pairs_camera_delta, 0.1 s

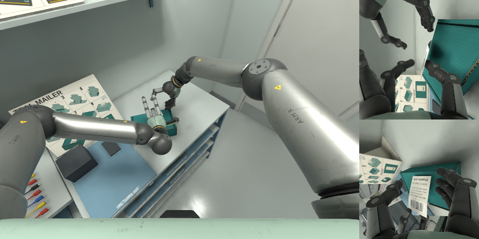R -105 -97 785, -60 51 62, 80 34 50, 70, tips 0 -44 145, 23 44 147, 0 43 147, -23 44 147. L -122 -23 717, -24 -48 84, 21 82 53, 19, tips 0 19 145, 23 -103 129, 0 -17 147, -23 -101 131. Base. Head 0 52. Camera 1561, 0 -61 -79

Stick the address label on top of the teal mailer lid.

R: position x=-4 y=+3 z=+0 rotation rx=+0.1 ry=+0.1 rz=+0.1 grip=-1 thumb thumb_x=+0 thumb_y=+0 thumb_z=+0 index index_x=+0 index_y=+0 index_z=+0 middle middle_x=+0 middle_y=+0 middle_z=+0 ring ring_x=+0 ring_y=+0 ring_z=+0 | L: position x=+3 y=+12 z=+12 rotation rx=+0.0 ry=+0.2 rz=+0.1 thumb thumb_x=+0 thumb_y=+0 thumb_z=+0 index index_x=+0 index_y=+0 index_z=+0 middle middle_x=+0 middle_y=+0 middle_z=+0 ring ring_x=+0 ring_y=-3 ring_z=-3 | base forward=+0 left=+0 turn_left=+0.0
